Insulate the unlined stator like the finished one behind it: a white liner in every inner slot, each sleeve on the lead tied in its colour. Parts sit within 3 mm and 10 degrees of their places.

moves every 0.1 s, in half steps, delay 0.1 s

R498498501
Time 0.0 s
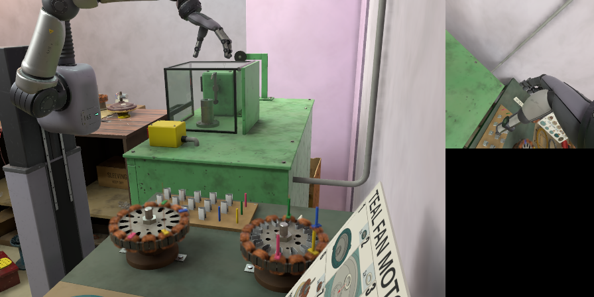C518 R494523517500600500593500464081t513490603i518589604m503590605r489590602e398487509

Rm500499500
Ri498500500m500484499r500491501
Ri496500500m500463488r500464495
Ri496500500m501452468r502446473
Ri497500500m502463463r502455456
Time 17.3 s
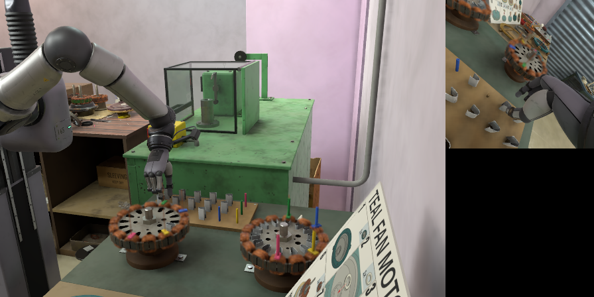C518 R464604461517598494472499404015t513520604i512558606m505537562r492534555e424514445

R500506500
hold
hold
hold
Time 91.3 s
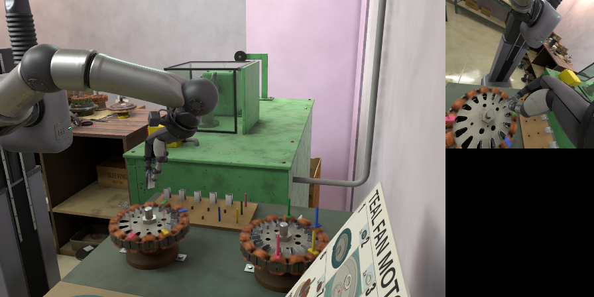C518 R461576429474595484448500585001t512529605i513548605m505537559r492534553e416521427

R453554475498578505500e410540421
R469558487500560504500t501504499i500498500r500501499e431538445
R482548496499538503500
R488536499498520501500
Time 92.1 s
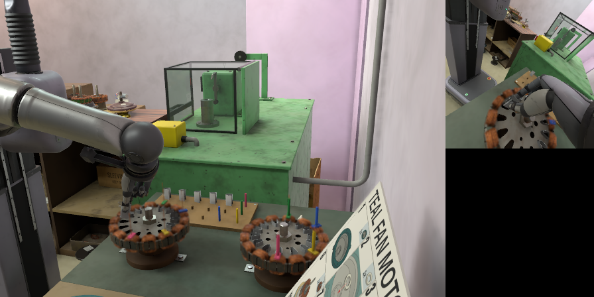C518 R450590423466594502507500600000t513530605i513549606m505537559r492535552e397529410

hold
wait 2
R498502496511504499500e496518493
R496506493521508501500
R495510491520508503500e499534489
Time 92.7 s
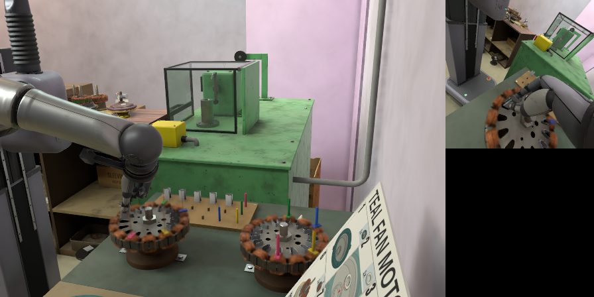C518 R450590423466594506508497600000t513530605i513549606m505537559r492535552e396531409

R500508496
R503506501505502504500
R504502503500500500500
R499500503500500491500e484512490
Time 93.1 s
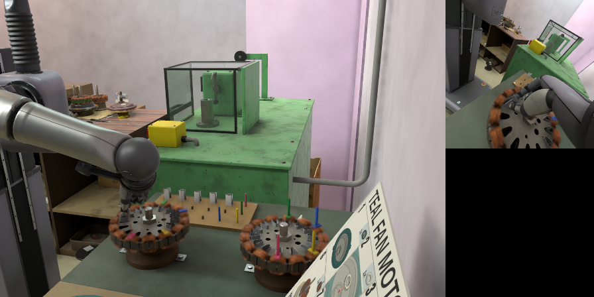C518 R450592422464592514511490599000t513530605i513549606m505537559r492535552e397534409

R494498501499500480500
R488500502498500474500
R488500502497500472500
R488500504499500476500
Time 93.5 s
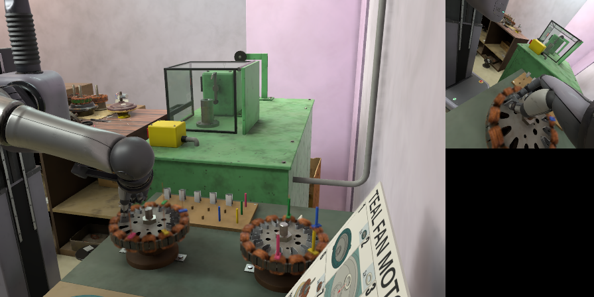C518 R450592422472595513510489599000t513530605i513549606m505537559r492535552e392535406

R493500504500500482500
hold
hold
R499498503
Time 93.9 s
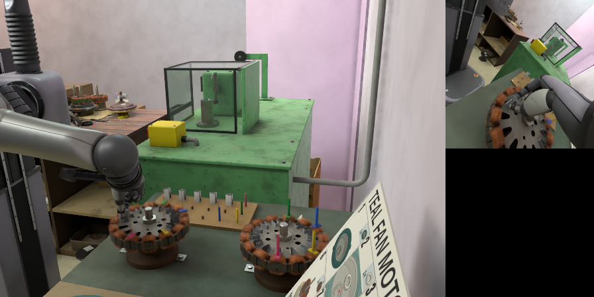C518 R448592422484598513509489599000t513530605i513549606m505537559r492535552e386537404

hold
hold
R498502501
R498506501
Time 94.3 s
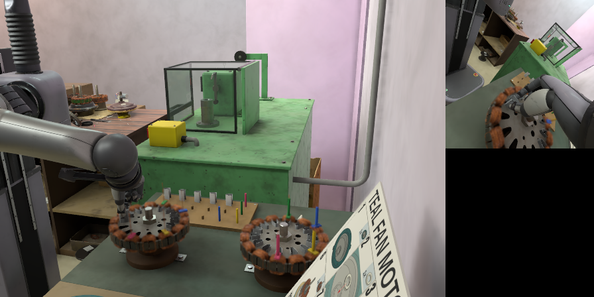C518 R448592422484598513509489599000t513530605i513549606m505537559r492535552e386537404

R498510501
R499512503
R499512503
hold
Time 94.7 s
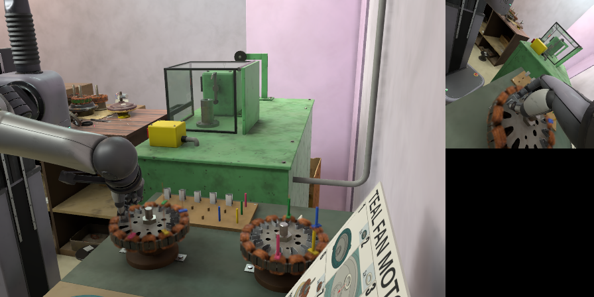C518 R448594422484598513509489599000t513530605i513549606m505537559r492535552e386537404

hold
hold
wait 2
R499500503t500502499
R499502503t500501500i500499500
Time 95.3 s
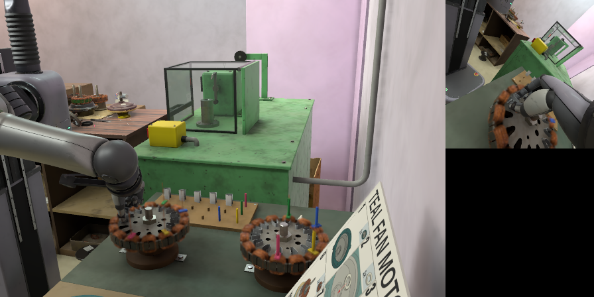C518 R448595422484598513509489599000t513530605i513549606m505537559r492535552e386537404

Rt500499500i500501500
Rt500498500i500503500
Rt500496500i499504500
R500496500t500495500i499505500
